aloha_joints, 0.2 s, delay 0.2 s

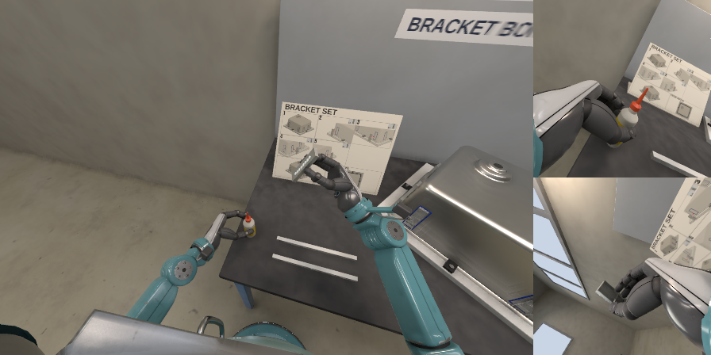R joints 10 13 -17 106 117 -34 15, 451 -28 1091, -11 89 45, 99 12 0, 21, tips 15 27 124, 21 64 125, 4 64 125. L joints -17 13 -9 110 54 -17 26, 414 121 844, 40 -84 -37, -91 -42 -3, 30, tips 15 -23 124, 21 -67 125, 4 -68 126. Torso joints 334. Base. Head 10 48. Camera 137 14 1388, 66 11 -74, 17 -99 0
[-0.292, 0.219, -0.157, 1.923, 0.947, -0.300, 0.462, 0.31, 0.015, -0.023, 0.124, 0.021, -0.067, 0.125, 0.004, -0.068, 0.126, 0.182, 0.219, -0.303, 1.855, 2.047, -0.600, 0.261, 0.22, 0.015, 0.027, 0.124, 0.021, 0.064, 0.125, 0.004, 0.064, 0.125, 0.334, 0.000, 0.000, 0.000, 0.173, 0.838]

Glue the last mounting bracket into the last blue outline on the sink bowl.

[-0.284, 0.237, -0.177, 1.899, 0.971, -0.271, 0.451, 0.15, 0.015, -0.032, 0.123, 0.021, -0.062, 0.124, 0.004, -0.065, 0.125, 0.182, 0.219, -0.303, 1.855, 2.047, -0.600, 0.261, 0.07, 0.016, 0.041, 0.121, 0.021, 0.056, 0.123, 0.004, 0.059, 0.123, 0.334, 0.000, 0.000, 0.000, 0.171, 0.838]
